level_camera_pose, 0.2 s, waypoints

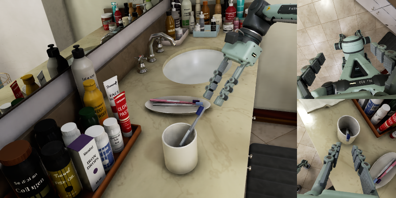R 135 383 598, -56 77 -31, -48 0 88, 32. L 397 310 -7, 0 100 0, -39 0 92, 116. Camera 559, -7 53 85, 99 13 0
R534596399444577469452500588032 L599577248500600500461500592116

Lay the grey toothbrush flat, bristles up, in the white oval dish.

R532594399459588477452500588032
